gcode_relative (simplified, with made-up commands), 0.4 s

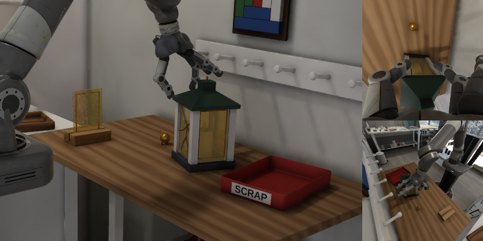R 715 127 206, 23 -8 -97, 95 -18 24, 56, tips 0 -41 176, 30 124 157, 0 38 177, -30 124 157. Camera -472 -1190 561, 65 72 -25, 75 -66 4

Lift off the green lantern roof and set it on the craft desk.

G91 G1 X-3.4 Y-18.8 Z22.0 A3.6 B-3.5 C-15.7 S56.4
